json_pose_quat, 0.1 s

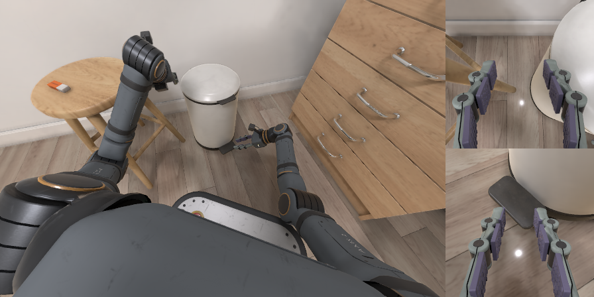R 554 84 93, -6 77 -63, 100 9 1, 33. L 516 378 405, 60 39 -70, 57 -82 3, 55. Camera 118 23 733, 50 17 -85, 32 -95 0
{"right": {"position": [0.554, 0.084, 0.093], "rotation": [0.311, -0.609, -0.668, -0.293], "gripper": 0.033}, "left": {"position": [0.516, 0.378, 0.405], "rotation": [0.102, -0.878, -0.283, -0.373], "gripper": 0.055}}

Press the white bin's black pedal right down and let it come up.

{"right": {"position": [0.553, 0.053, 0.114], "rotation": [0.296, -0.606, -0.688, -0.267], "gripper": 0.055}}
